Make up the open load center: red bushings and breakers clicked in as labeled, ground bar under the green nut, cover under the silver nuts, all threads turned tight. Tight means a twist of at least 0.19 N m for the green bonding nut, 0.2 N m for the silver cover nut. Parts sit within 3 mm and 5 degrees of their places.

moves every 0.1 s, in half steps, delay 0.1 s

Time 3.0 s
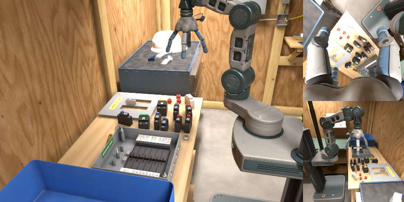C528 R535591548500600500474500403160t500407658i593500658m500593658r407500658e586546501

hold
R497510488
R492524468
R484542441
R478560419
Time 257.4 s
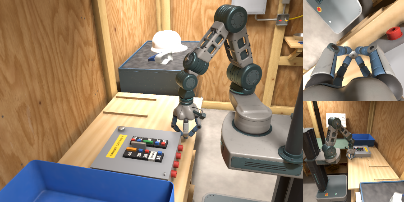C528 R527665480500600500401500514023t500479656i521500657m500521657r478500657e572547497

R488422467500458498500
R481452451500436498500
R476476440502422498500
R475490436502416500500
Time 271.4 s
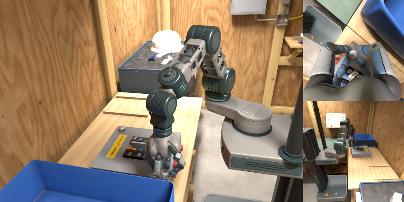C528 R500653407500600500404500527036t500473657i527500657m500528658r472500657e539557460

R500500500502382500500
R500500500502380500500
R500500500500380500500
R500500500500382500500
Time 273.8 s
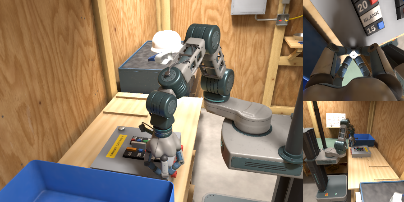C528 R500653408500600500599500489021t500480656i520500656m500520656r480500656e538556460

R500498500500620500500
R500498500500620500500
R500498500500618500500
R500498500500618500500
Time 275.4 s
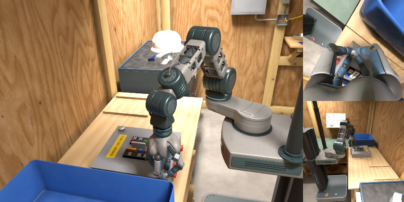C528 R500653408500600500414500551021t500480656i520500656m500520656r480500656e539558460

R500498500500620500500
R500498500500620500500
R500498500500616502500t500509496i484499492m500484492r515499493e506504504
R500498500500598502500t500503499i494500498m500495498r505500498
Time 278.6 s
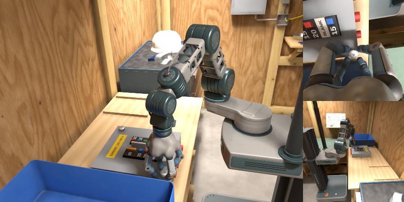C528 R500653408500600500548500412036t500473657i528500657m500528657r472500657e538556460

R500500500500382500500
R502500502502380502500
R500500500500380502500
R500500500500382500500
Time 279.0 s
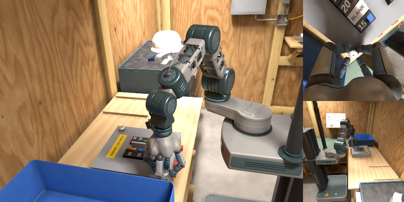C528 R500653408500600500598500482036t500473657i528500657m500528657r472500657e538556460

R500500500500386500500t500505500i494500500m500495500r505500500
R500500500500404500500t500511500i488500500m500489500r511500500
R500498500500432500500t500511500m500489500r511500500
R500498500500486500500t500502499i497500499m500497499r503500499
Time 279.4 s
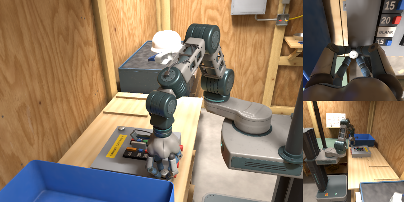C528 R500653408500600500584500555025t500478658i522500658m500522658r478500658e538555460

R500500500500542500500t500506495i489500493m500490494r510500494
R500502500500584500500t500510493i484500489m500484490r516500490e502506502
R500500500500608500500i483500490
R500498500500618500500t500511495i482500491m500483491r518500491
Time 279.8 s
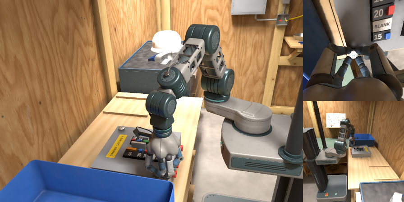C528 R500653408500600500598500521022t500479656i521500657m500521656r479500657e538556460

R500498500500620500500t500512494i480500489m500481489r520500489
R500498500500620500500t500513494i479500489m500480489r521500489
R500498500500618500500e502506502
R500498500500618500500
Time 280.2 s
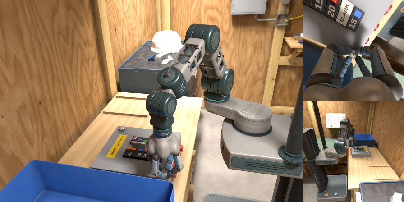C528 R500653408500600500578500437022t500480656i521500656m500521656r479500656e538556460

R500498500500620500500
R500498500500620500500
R500498500500620500500
R500498500500618500500
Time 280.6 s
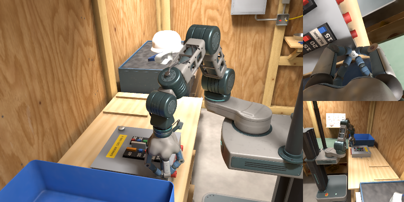C528 R500653408500600500500500400022t500480656i520500656m500521656r479500656e538556460

R500498500500618500500e504506504
R500498500500620500500
R500498500500620500500
R500498500500618500500
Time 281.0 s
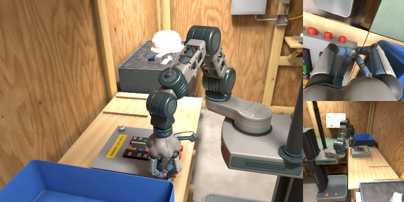C528 R500653408500600500422500437022t500480656i520500656m500521656r479500656e539557460

R500498500498618500500
R500498500498620500500
R500498500500620500500
R500498500500620500500e502504502
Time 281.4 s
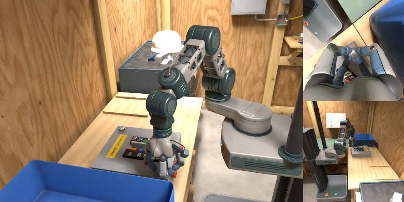C528 R500653408500600500402500521022t500480656i520500656m500521656r479500656e538557460

R500498500500618500500
R500498500500618502500
R500498500500620502500
R500498500498620500500e502508504
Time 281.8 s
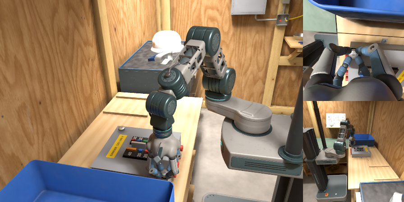C528 R500653408500600501454499589022t500480656i520500656m500521656r479500656e539557460

R500498500498616500500t500509496i484499492m500485492r516499492
R500498500500596500500t500503499i495500498m500495498r506500498
R500498500500572500500t500499500i501500500m500501500r499500500
R500498500500540500500t500497500i503500500m500503500r497500500
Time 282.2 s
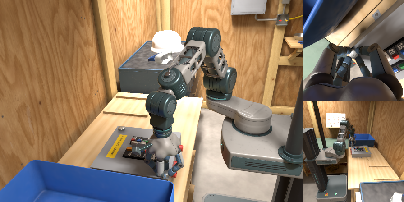C528 R500653408500600500530500595023t500479656i521500657m500522656r479500657e539558460

R500498500500514500500t500496500i504500500m500503500r496500500
R500500500
Rr498500500
Rt500498500i502500500m500502500r498500500
Ri502500500m500502500r498500500
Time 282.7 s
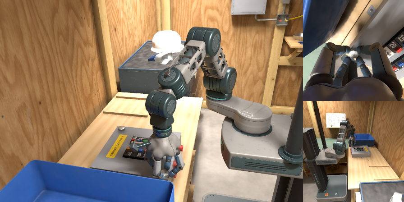C528 R500653407500600500541500591031t500475657i525500657m500525657r475500657e539558460

R500500500500486500500t500498501m500502501
R500498500500460500500t500498501m500502501
R500498500500428500500i501500501
R500500500500402500500r499500500
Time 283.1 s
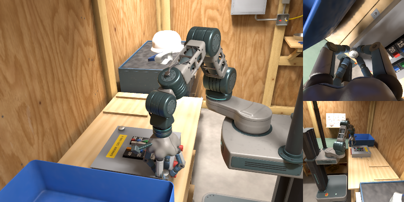C528 R500653407500600500521500598035t500473657i527500657m500527657r473500657e539558460

R500502500500386500500
R500500500500382500500
R500500500500382500500e502502502
R500500500500380500500
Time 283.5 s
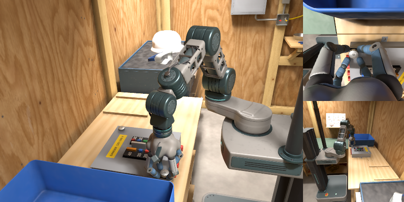C528 R500653407500600500441500581036t500472657i528500658m500527657r472500657e538557460

R500500502500380500500
R500500500500382500500
R500500500500382500500
R500500500500380500500
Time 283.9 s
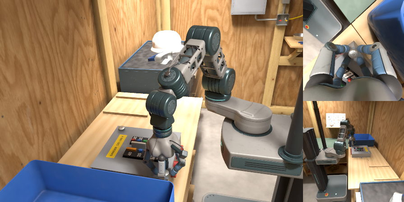C528 R500653408500600500400500505036t500472657i528500658m500527657r472500657e539557460

R500500500500380500500e500502500
R500500500500382500500
R500498502502382500500
R500500500502380500500
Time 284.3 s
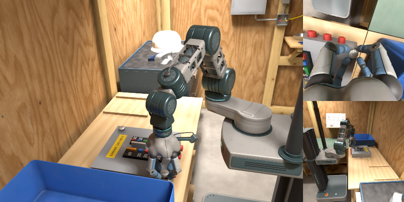C528 R500653408500600500433500426036t500472657i528500658m500527657r472500657e538557460

R500500500500380500500
R500500500500382500500
R502500500500382500500e502506500
R500500498500382500500
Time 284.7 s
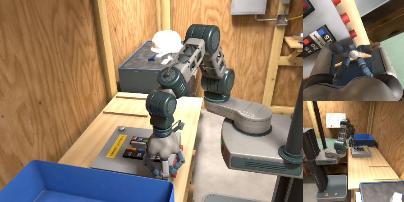C528 R500653408500600500516500401036t500472657i528500658m500527657r472500657e538556460

R500500502500380500500
R500500500500380500500
R500500500500382500500
R502498500500382502500
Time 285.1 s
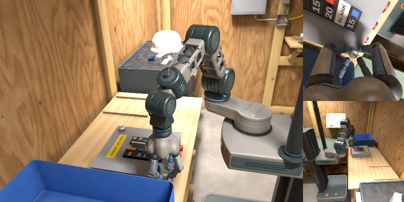C528 R499653408500600500587500450036t500472657i528500658m500527657r472500657e538556460

R500500500500380502500
R500500500500380500500
R500500500500394500500t500512500i488500499m500488500r511500500e502506502
R500500500500414500500
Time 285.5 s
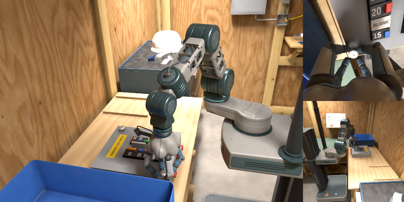C528 R500653407500600500593500536036t500472657i528500658m500527658r472500657e538555459

Ri492500500m500492500r511500501
R500500500500512500500t500505496i490500495m500490495r507500496
R500502500500560500500t500514491i477500486m500476485r521500487
R500502500500592500500t500517489i472500482m500472482r525500483
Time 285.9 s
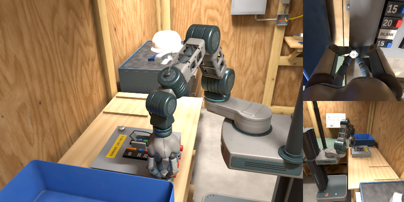C528 R500653408500600500587500550024t500479658i522500658m500522659r479500658e538556460

R500500500500606500500t500520488i469500479m500469479r529500480
R500498500500608500500t500521487i467500478m500467477r531500479
R500498500500610500500
R500498500500610500500i467500478
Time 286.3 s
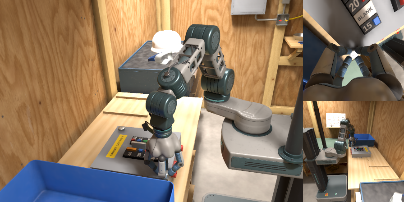C528 R500653408500600500597500475021t500480656i520500657m500521657r480500656e538556460

R500498500500610500500e502506502
R500498500500610500500
R500498500500610500500
R500498500500608500500
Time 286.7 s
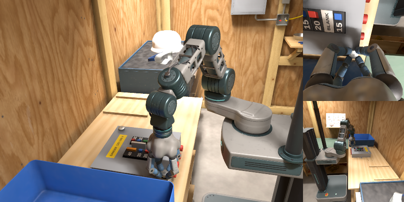C528 R500653408500600500547500412021t500480656i520500657m500521657r480500656e538556460

R500498500500608500500
R500498500500610500500
R500498500500610500500e502506502
R500498500500610500500
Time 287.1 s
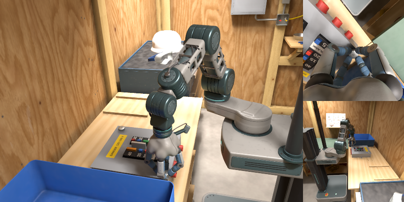C528 R500653408500600500468500405021t500480656i520500657m500520657r480500656e538556460

R500498500498610500500
R500498500500608500500
R500498500500598500500t500520489
R500498500500580500500
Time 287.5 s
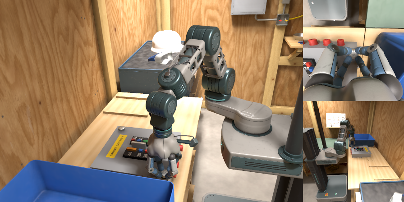C528 R500653408500600500410500457021t500480656i520500657m500520657r480500656e538557460

R500498500500566500500
R500498500500558500500t500517491i470500480m501469480r528500482
R500498500500556502500t500512494i476500486m501476486r521500487e506506504
R500498500500556502500t500514493i475500484m501474484r523500486
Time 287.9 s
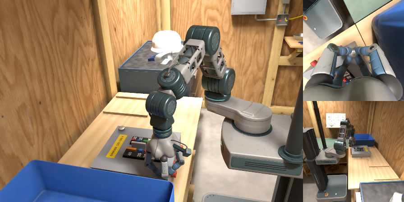C528 R500653408500600501400500505021t500480656i520500657m500520657r480500656e538557460

R500498500498556500500t500516492i472500482m501471482r527500483
R500498500498556500500t500519490i468500479m501468479r530500481
R500498500500556500500t500520489i467500478m501467477r531500479
R500498500500558500500
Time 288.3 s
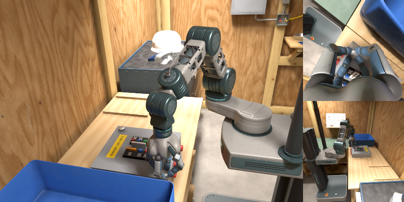C528 R500653408500600500411500545021t500480656i520500657m500520657r480500656e539557460

R500498500500558500500
R500498500500558500500
R502506500500556500500t500514492i476500484m500475484r524500484
R502506500500558500500t500515491i475500482m500474482r525500483
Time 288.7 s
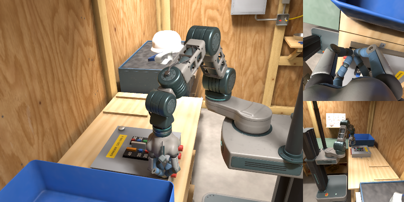C528 R499652407500600500436500577010t500485653i514500654m500514654r484500654e539557460

R502506500500558500500
R502506500500558500500
R502506500500560500500
R502506500500560500500e502512498
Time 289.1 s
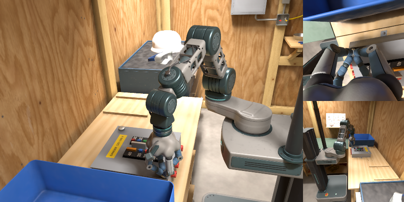C528 R499652408499600500472500596010t500485653i514500654m500514654r484500654e539557460

R502506500500560500500
R502506500500562500500
R502508500500562498500
R502508498500562498500
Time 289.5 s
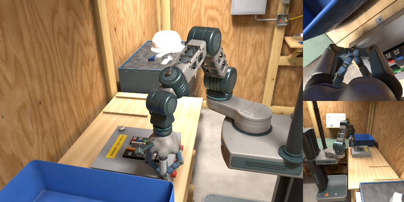C528 R499652408499600500513500599011t500484654i514500654m500515654r484500654e539558461

R502510498500550500500
hold
hold
hold
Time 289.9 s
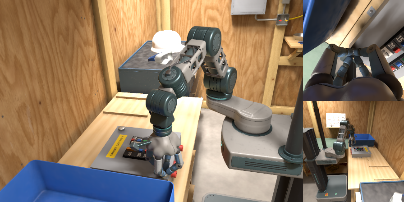C528 R499652408500600500539500592011t500484654i514500654m500515654r484500654e539558461

R502508498t500513492i477500485m500477485r523500485
R502506498t500503498i491500494m500491494r510500494
R502504498t500491503i508500502m500508502r493500502
R502500498500502500500t500487504i515500504m500514504r487500504
R500480498t500485505i517500505m500517505r485500505
R500456500t500492502i511500503r489500503
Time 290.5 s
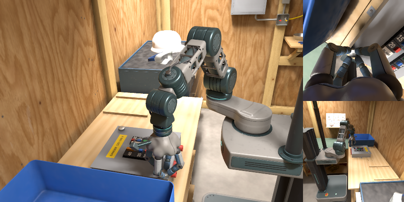C528 R500652407500600500540500592028t500475657i522500656m500522656r477500656e539558461

R500428500t500498500i504500501m500505501r496500501
R500408500m500500499
R500402500m500499500r501500500
R502408500m500499500
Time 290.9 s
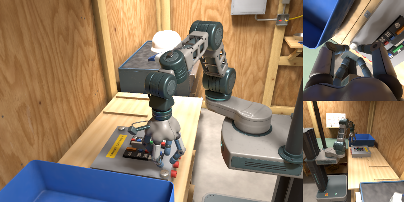C528 R500635407499600500540501592040t500471657i529500658m500530657r470500658e541554464

R500430500
R500454500
R500478500
hold
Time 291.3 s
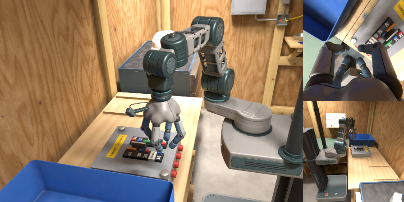C528 R500621407499600500540500592039t500471657i529500658m500529658r471500658e543551466

hold
R500500500
hold
hold
